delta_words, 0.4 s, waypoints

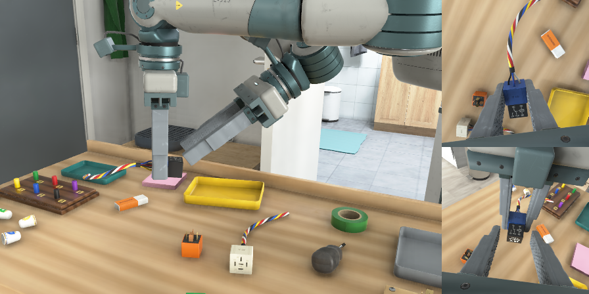R -48 220 659, -80 59 -13, -15 0 99, 50. L -100 249 652, -4 100 0, -16 0 99, 31. Camera 360, 0 31 95, 100 -1 0

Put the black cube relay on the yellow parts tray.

R left 20 down 24 near 3 tipleft 1 L right 0 tipaway 0 close 31
